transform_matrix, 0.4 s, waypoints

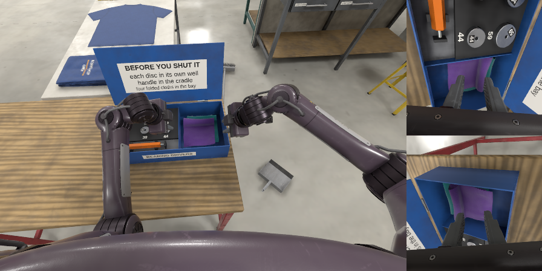R 555 -88 173, 39 31 -87, -90 -7 -43, 30. L 561 128 186, 43 -22 -87, 90 8 43, 30. Base. Head 0 56. Camera 128 -1 748, 55 0 -83, 0 -100 0
right matrix: 0.194 -0.902 0.385 0.555 -0.948 -0.072 0.309 -0.088 -0.251 -0.425 -0.869 0.173; gripper: 0.030
left matrix: 0.026 0.902 0.431 0.561 0.972 0.078 -0.222 0.128 -0.234 0.425 -0.874 0.186; gripper: 0.030
base: 0.000 0.000 0.000
head: -0.001 0.979

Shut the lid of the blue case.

right matrix: 0.249 -0.787 0.564 0.516 -0.944 -0.067 0.323 -0.115 -0.217 -0.613 -0.760 0.173
left matrix: 0.017 0.788 0.615 0.614 0.991 0.070 -0.118 0.148 -0.136 0.612 -0.779 0.244; gripper: 0.065
